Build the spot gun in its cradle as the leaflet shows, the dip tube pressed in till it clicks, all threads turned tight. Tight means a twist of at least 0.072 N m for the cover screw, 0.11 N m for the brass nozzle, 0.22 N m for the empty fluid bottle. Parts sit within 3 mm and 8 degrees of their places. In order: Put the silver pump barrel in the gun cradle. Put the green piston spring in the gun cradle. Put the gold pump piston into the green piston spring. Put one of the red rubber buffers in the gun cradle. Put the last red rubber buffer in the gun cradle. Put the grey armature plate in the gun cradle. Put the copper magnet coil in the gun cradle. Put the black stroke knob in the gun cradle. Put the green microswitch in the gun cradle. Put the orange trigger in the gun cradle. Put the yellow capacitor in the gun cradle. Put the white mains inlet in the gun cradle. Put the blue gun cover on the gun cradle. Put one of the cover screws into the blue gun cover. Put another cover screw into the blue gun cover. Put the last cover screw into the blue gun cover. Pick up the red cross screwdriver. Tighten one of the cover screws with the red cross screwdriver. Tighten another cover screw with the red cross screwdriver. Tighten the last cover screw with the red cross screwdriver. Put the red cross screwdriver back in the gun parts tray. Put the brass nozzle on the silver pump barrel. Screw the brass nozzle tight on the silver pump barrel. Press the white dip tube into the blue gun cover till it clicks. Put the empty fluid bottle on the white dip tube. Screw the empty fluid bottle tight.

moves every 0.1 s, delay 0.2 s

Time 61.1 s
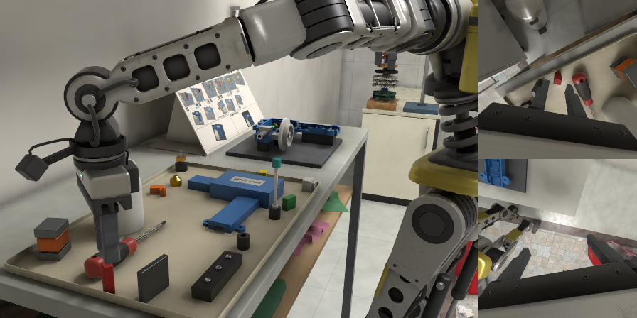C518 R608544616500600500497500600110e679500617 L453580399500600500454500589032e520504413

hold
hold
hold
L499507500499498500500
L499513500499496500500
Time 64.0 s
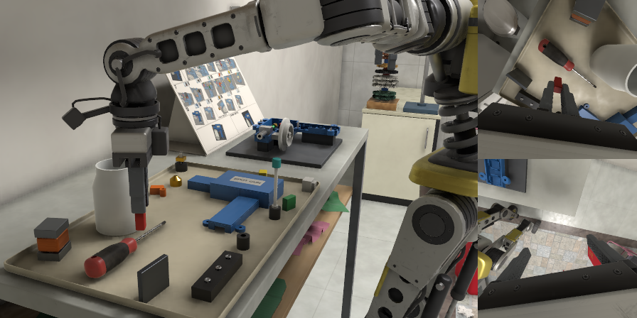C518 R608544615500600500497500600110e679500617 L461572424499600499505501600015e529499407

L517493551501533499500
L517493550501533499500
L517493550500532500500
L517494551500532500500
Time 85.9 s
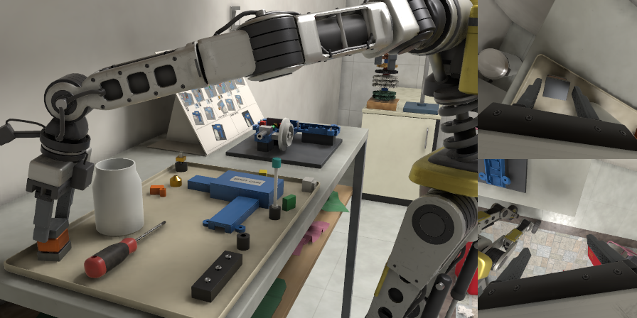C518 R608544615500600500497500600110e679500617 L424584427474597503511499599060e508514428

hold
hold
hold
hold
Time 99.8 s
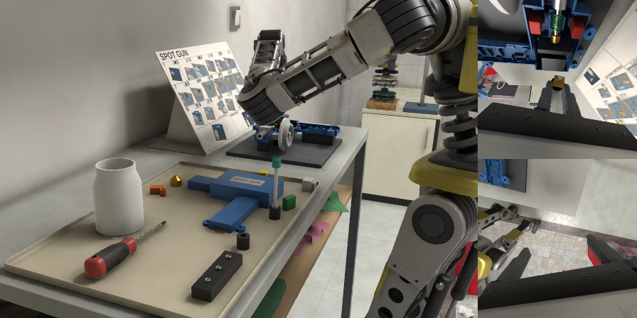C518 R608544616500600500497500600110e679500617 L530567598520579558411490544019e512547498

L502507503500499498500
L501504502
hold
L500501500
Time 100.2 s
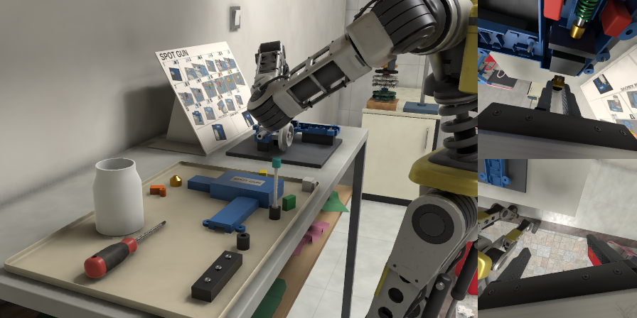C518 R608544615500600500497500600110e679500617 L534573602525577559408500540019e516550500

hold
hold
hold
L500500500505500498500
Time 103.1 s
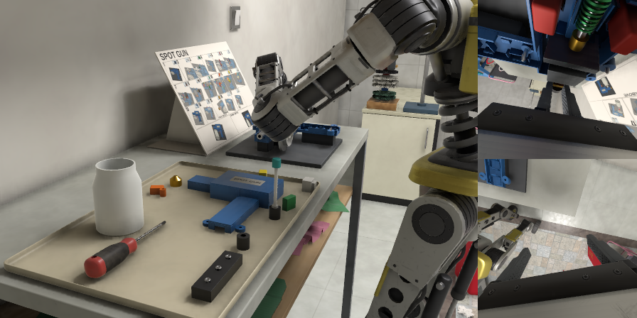C518 R608544615500600500497500600110e679500617 L534576603529570565408500540019e518554497

hold
L500499499
hold
L499501499
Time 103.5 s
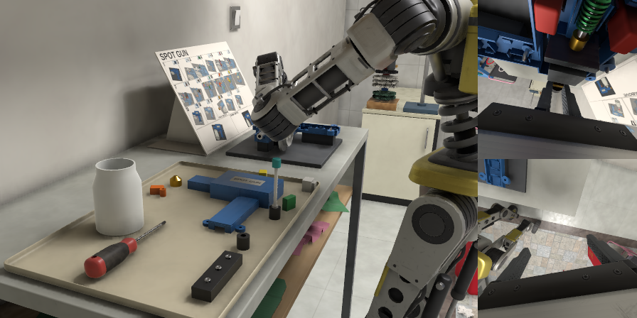C518 R608544615500600500497500600110e679500617 L534576602528571565408500540019e518554497

L499502500
L500503500
L501504500
hold
hold
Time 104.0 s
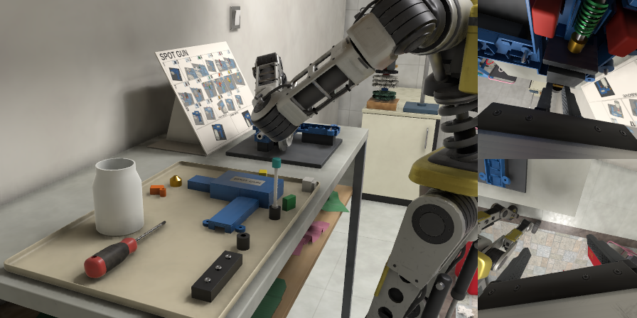C518 R608544615500600500497500600110e679500617 L534577602528571565408500540019e518554496

hold
L500502500
L500504500
L500504500
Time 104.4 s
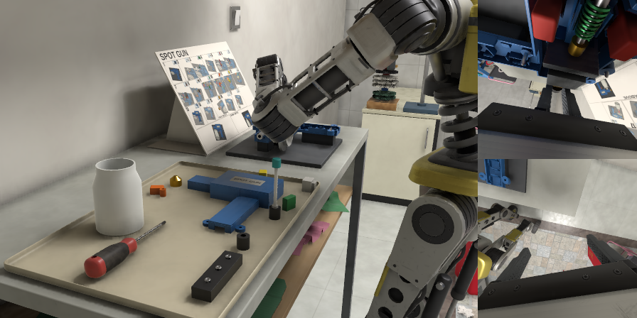C518 R608544615500600500497500600110e679500617 L534577602528571565408500540019e518555496

L500503500500500500510
L500502500500500500508
hold
hold
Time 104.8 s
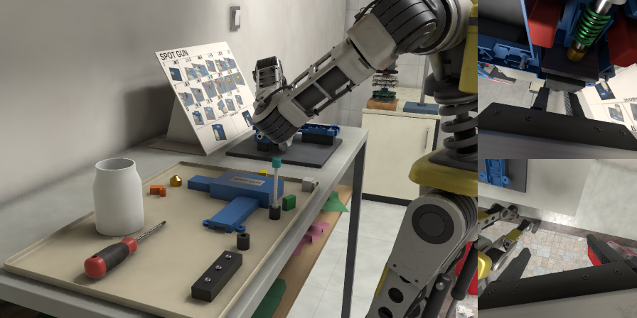C518 R608544615500600500497500600110e679500617 L534579602528571565408500540029e518555496

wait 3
L500488500
L500476500e492490504
L500469500e490486506
L500468499
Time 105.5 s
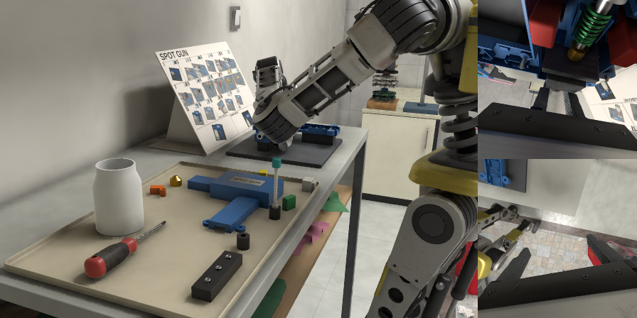C518 R608544616500600500497500600110e679500617 L534577602528571565408500540027e518555496

L500473497500503502500
L500482494500506504517
L499490486501513510500
L499496477502521515500
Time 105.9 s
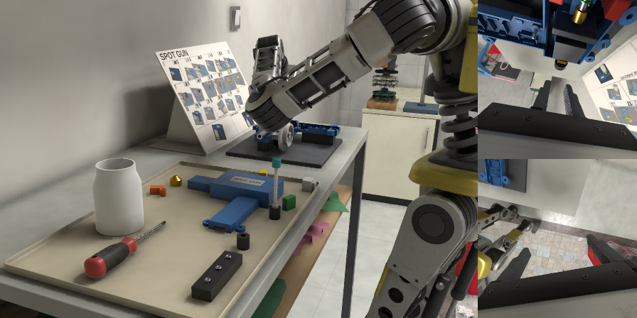C518 R608544615500600500497500600110e679500617 L534564601528571564409499542027e514549498

L498499472503525518500
L498500470503526518500
L498501470503527518500
L498502470503528517500
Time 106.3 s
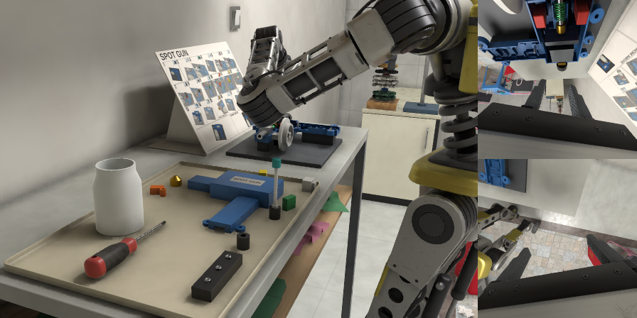C518 R608544615500600500497500600110e679500617 L533561592530575558426480564044e509546493

L498502470503529516500
L499502470504529515500
L499502470504529515500
L498503470504529514500
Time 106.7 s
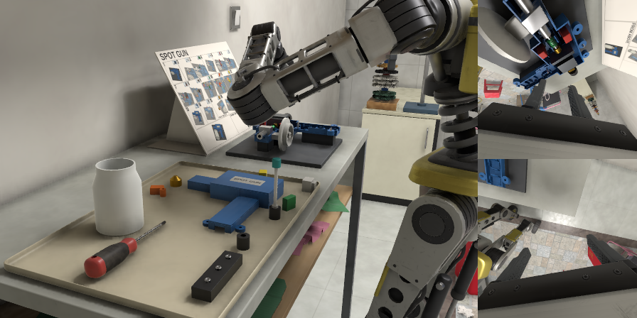C518 R608544615500600500497500600110e679500617 L532562579533581549467461586044e505543485

L498503471504530513500
L498503471504531512500
L498503470504531512500
L498503470505531511500
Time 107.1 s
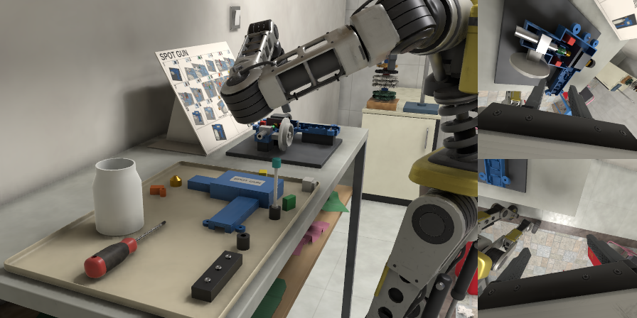C518 R608544615500600500497500600110e679500617 L531563566535585540516453587044e502540476

L498503470505531510500
L498503470505531509500
L499503470505531508500
L498504470505531508500
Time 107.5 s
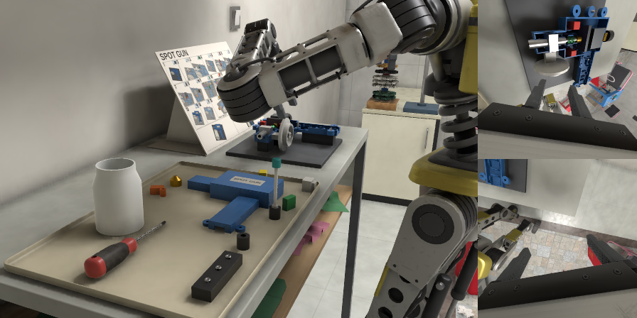C518 R608544615500600500497500600110e679500617 L530564552536588530561453564044e501537468

L498504470505532507500e499491481
L498504470505532506500
L498504470505532506500
L498504470505533505500
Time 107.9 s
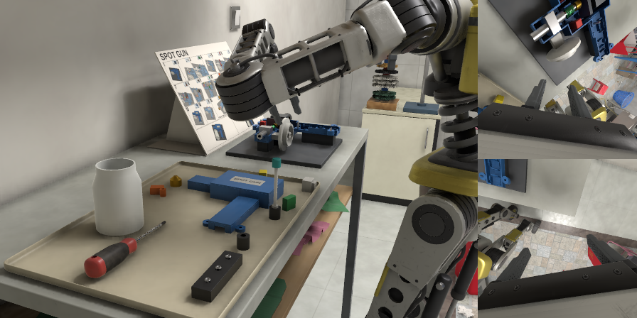C518 R608544615500600500497500600110e679500617 L529566539538591519588458524044e500534459

L498504470506533503500
L498504470506532502500
L498505470505532502500
L498505470505533501500
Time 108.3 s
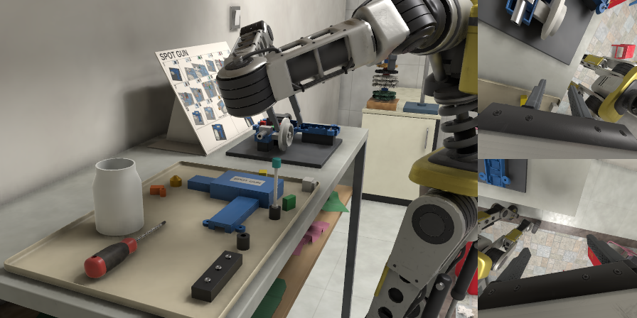C518 R608544616500600500497500600110e679500617 L528568526538592509590465475044e501531450

L497505470506533500500
L497505470506532499500
L498505470505532498500
L498506470506533498500
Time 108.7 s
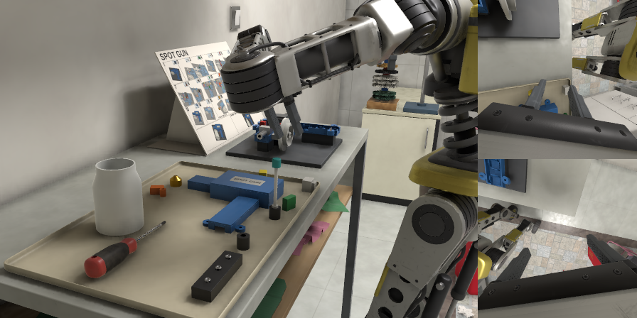C518 R608544616500600500497500600110e679500617 L527570512538592498568471432044e503528442

L498506470506533497500
L498506470506532496500
L498507470506532495500
L498508470505532494500
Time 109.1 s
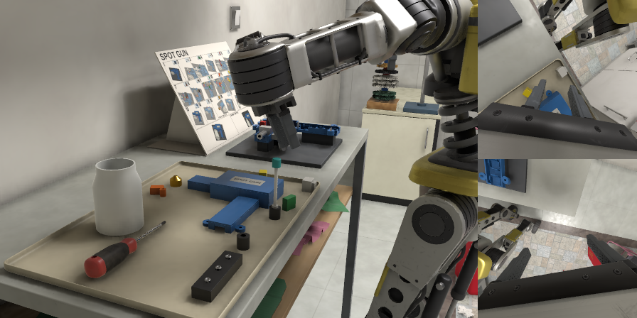C518 R608544616500600500497500600110e679500617 L526572500538592489532476408044e506523434

L498508470505532493500
L497509470506532493500
L497511470506532492500
L498513471505530491500
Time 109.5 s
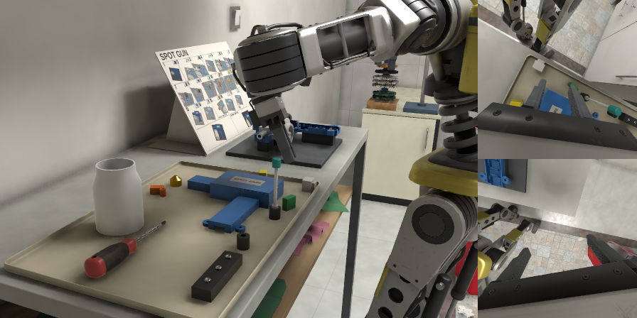C518 R608544616500600500497500600110e679500617 L525576485537590477477485404044e509518427

L498515478504523492500
L499515485503516495500
L499511491501510497500
L499506496500505499500
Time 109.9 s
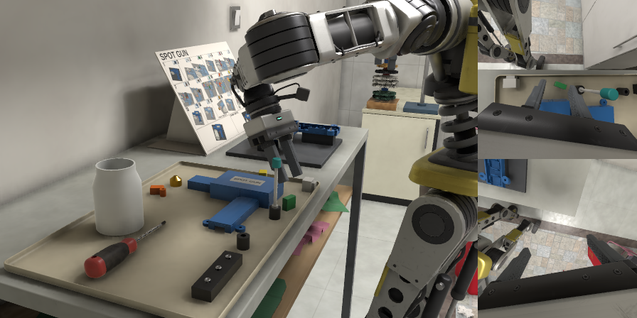C518 R608544615500600500497500600110e679500617 L524581473537587468438497422044e512513422

L500502499
L500501500501501500500
hold
L500500500
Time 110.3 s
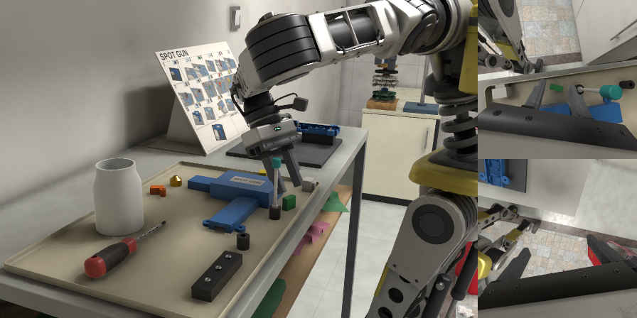C518 R608544616500600500497500600110e679500617 L524585471535587465430500429044e512514422

hold
hold
L499506500499499500500
L498511500
L499511500
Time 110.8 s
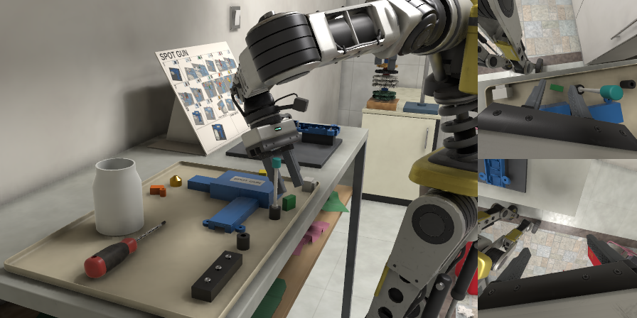C518 R608544615500600500497500600110e679500617 L524585471535587465430500429044e512514422

L500508500
L500505500
hold
L500501500
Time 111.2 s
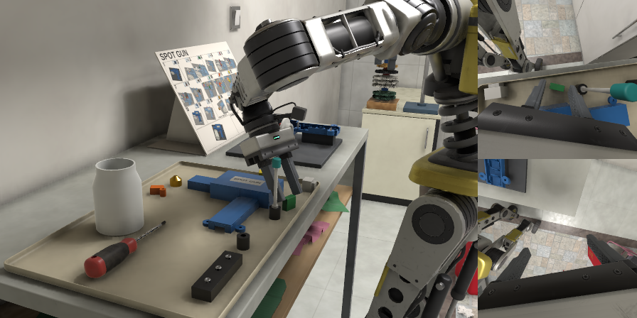C518 R608544615500600500497500600110e679500617 L523589471536587465430500428044e512516423

L500501500500500499480
hold
L500500500500500500500
hold
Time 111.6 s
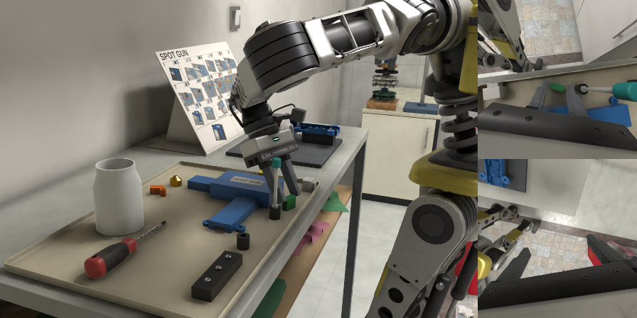C518 R608544615500600500497500600110e679500617 L523590471536586465430500428027e511516423

hold
L500500500500500500496
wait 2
L501488501
L501475504500498501500
L504468520501491504500
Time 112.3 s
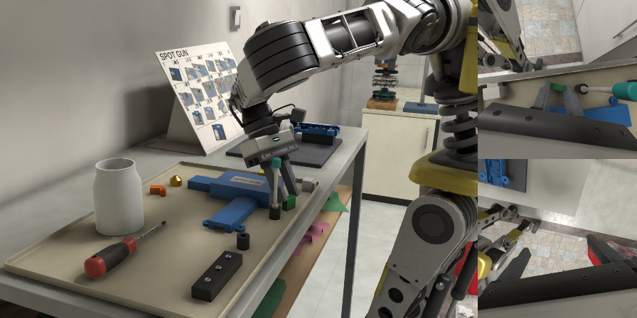C518 R608544615500600500497500600110e679500617 L523589471536586465430500428027e511516423

L507467538501483506500
L510473552501476507500
L512480561502472508500e482526533
L513485565503470508500
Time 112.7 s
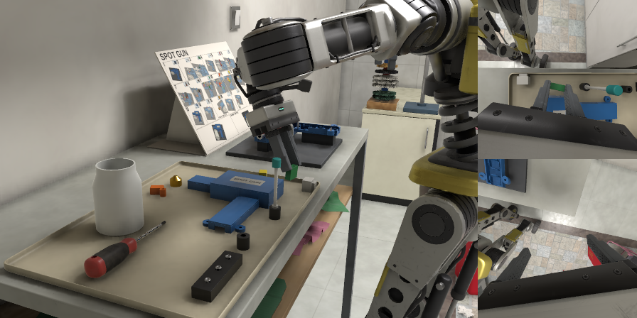C518 R608544615500600500497500600110e679500617 L525576483535589473445497417027e510516425

L513488566503468507500
L513491567503467505500
L513493567504467503500
L512494567504467502500
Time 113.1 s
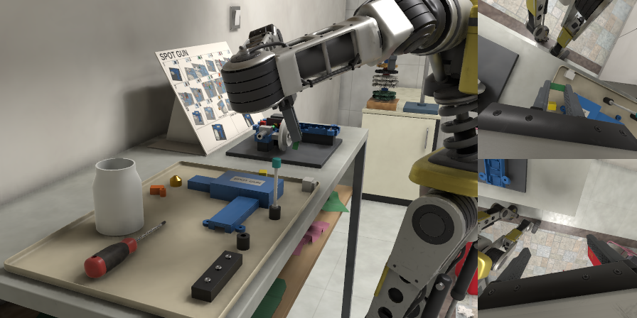C518 R608544615500600500497500600110e679500617 L531570507534594490482496402027e503528442

L512496567504467501500
L513498567505467499500
L513499567505467498500
L512500567505467496500
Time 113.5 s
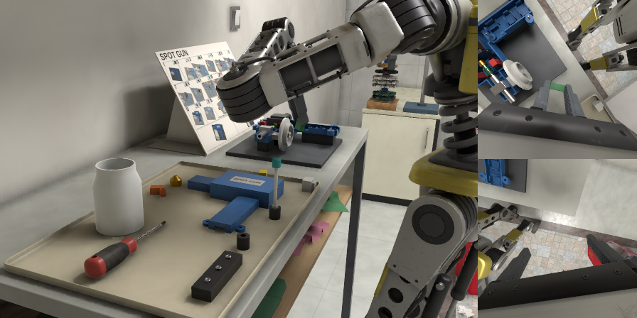C518 R608544616500600500497500600110e679500617 L538567541530595513537502407027e500537465

L511503567506468495500
L511507566506469494500
L510511560506471493500
L507513543505479494500
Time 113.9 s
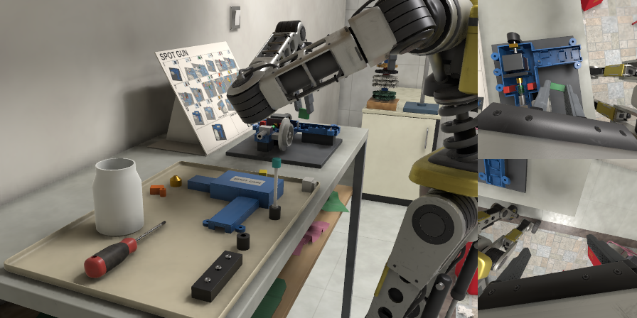C518 R608544616500600500497500600110e679500617 L544567570525591534576503435027e505543487

L503514524503488496500
L500511511502494498500
L500507506501497499500
L500504503500498500500
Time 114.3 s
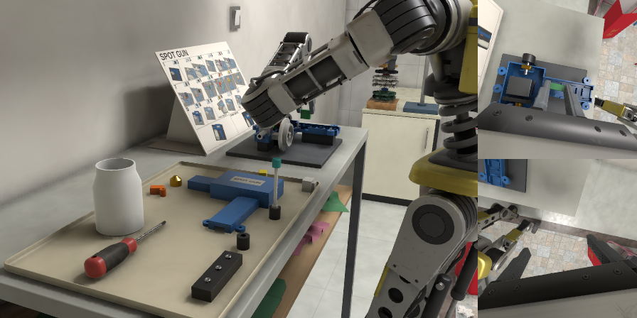C518 R608544615500600500497500600110e679500617 L547572587521587545591500458027e512548498

L500502501
L500501500
hold
hold
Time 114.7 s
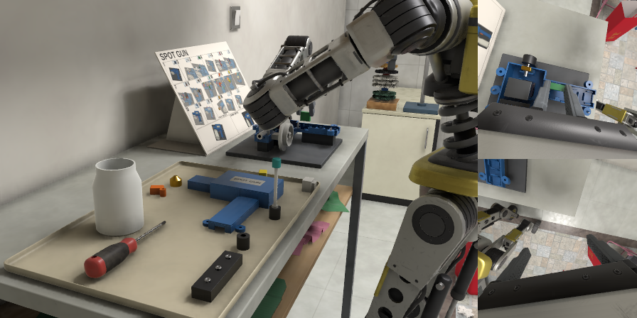C518 R608544615500600500497500600110e679500617 L547573588520587546592500460027e513549498

L500502500501500500500
L500504500
L500507500
L500509500
L500510500
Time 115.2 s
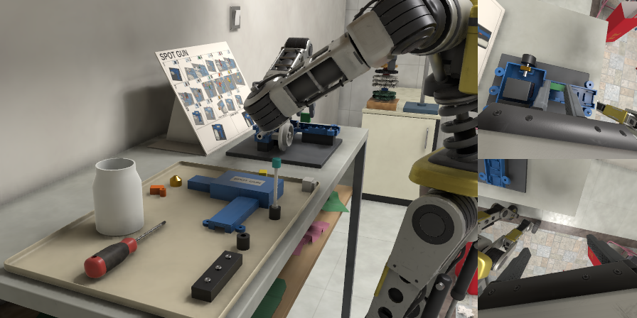C518 R608544615500600500497500600110e679500617 L547575588520586546592500460027e514549498

L500510500
L500507500
L500504500500500500510
L500502500500500500508
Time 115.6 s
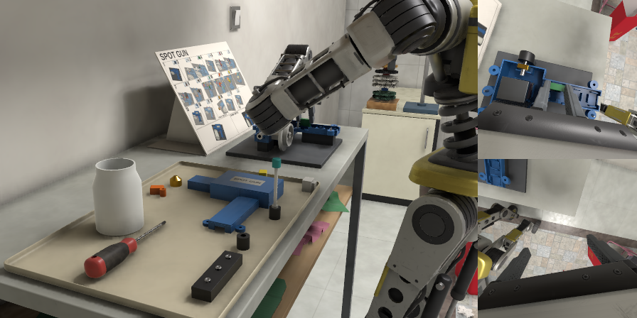C518 R608544615500600500497500600110e679500617 L547579588520586546592500460027e515551497

hold
hold
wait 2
L500488500
L500476500
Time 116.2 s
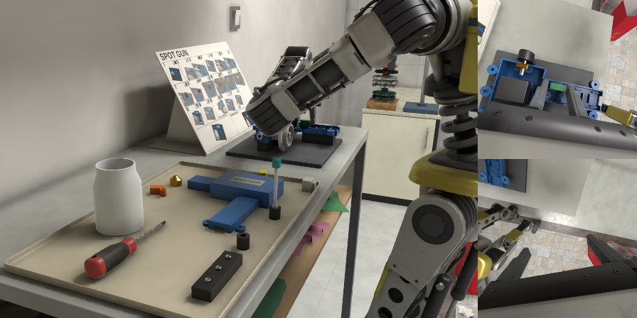C518 R608544615500600500497500600110e679500617 L547580588520586546592500460035e515551496

L500471500
L499473498500499500500
L495479493499497499500
L487487486496493497500
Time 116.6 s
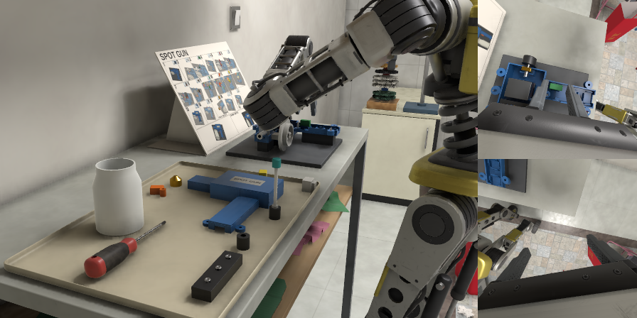C518 R608544615500600500497500600110e679500617 L547571588520586546592500460035e513548498

L475494474493486494500
L464499462491480492500
L458502455489477492500
L456503453488475492500
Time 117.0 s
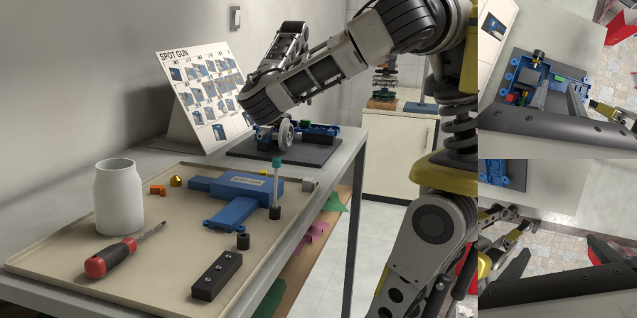C518 R608544616500600500497500600110e679500617 L541565582519588544596494472035e510546495

L456505453489474493500
L456506452489474493500
L456506452489474494500
L456507453490474494500
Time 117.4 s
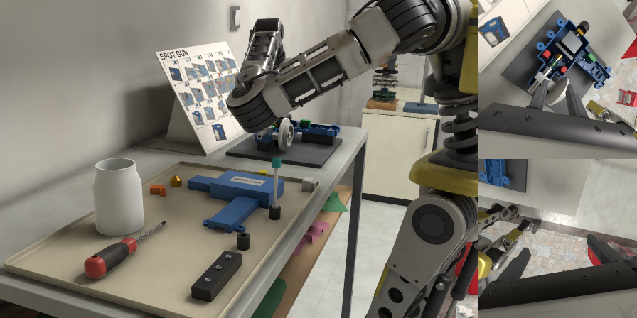C518 R608544616500600500497500600110e679500617 L522566561515592535597481511035e505545477

L456508453490473495500
L456508453490473496500
L456509453490473497500
L456510453491473498500
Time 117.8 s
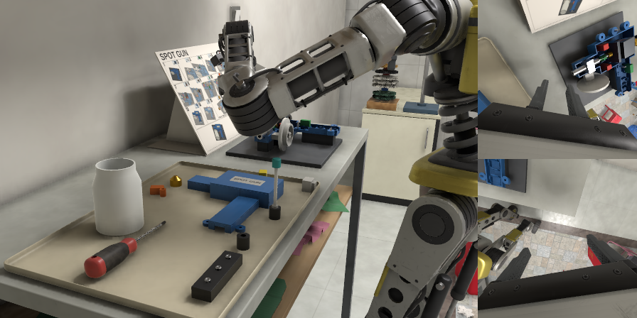C518 R608544615500600500497500600110e679500617 L502569540511596525582477552035e503541459

L456511453491473498500
L456512453491473499500
L457514454492473500500
L457515454492473501500
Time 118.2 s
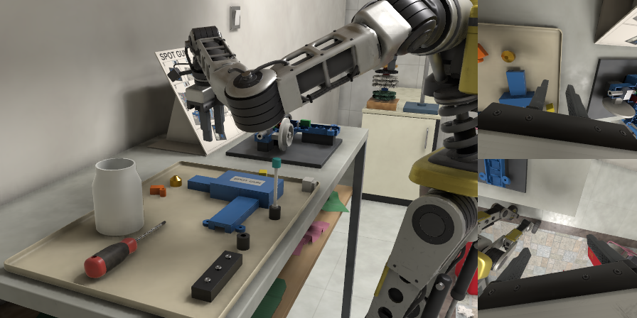C518 R608544615500600500497500600110e679500617 L482573520507599515553484583035e504536446

L458518456493474501500
L463521460494477501500
L474521472495484502500
L485518485497491502500
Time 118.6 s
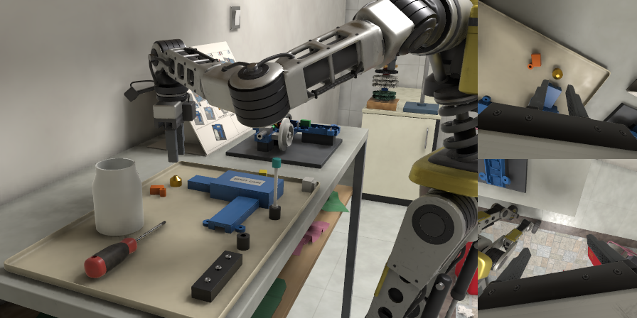C518 R608544615500600500497500600110e679500617 L463580500502600505514494599035e505533440

L493512494499496501500
L497506497499498500500
L499503499
L500501500
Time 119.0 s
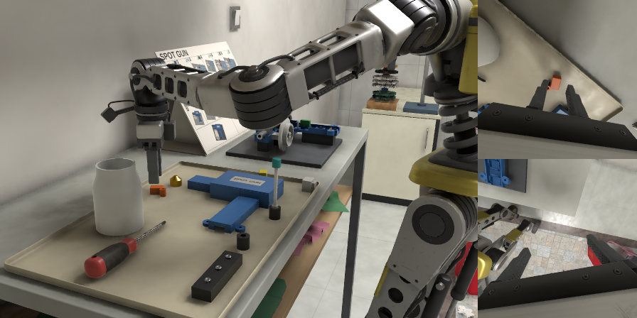C518 R608544616500600500497500600110e679500617 L454588491500600501497499600035e506534440

hold
hold
L500506500500501501500
L500511500500503501500
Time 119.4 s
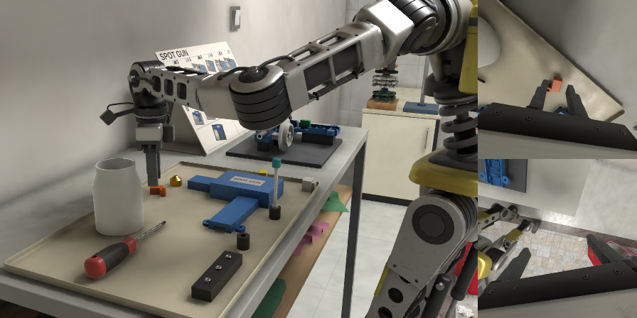C518 R608544615500600500497500600110e679500617 L454589491500600500496500600035e506534440

L501511500
L500507500
L500504500
L500503500
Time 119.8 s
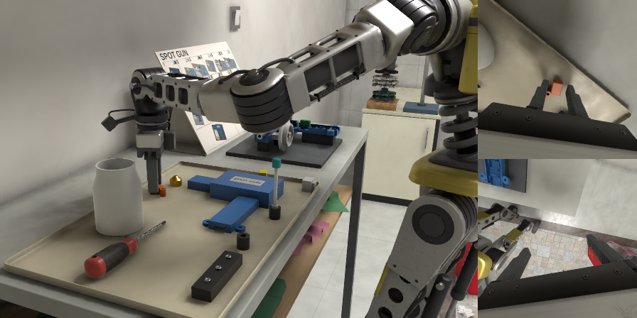C518 R608544615500600500497500600110e679500617 L454592491500600500499500600035e506535440

hold
hold
L500500500500500500479
hold
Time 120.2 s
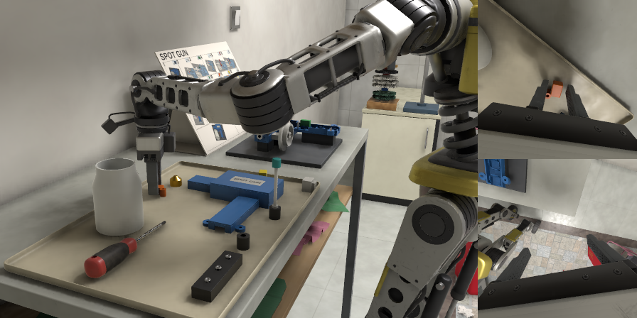C518 R608544615500600500497500600110e679500617 L454593491500600500499500600035e506535441

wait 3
L500500500500500500495
hold
hold
L501488501500501500500
L503477503500503500500e497489496
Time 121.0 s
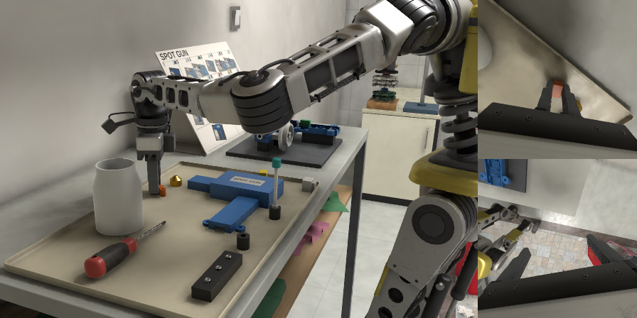C518 R608544615500600500497500600110e679500617 L454593491500600500499500600019e506536441

L511473511500513500500
L521475521500523500500
L526479526500529500500
L527483528500532500500
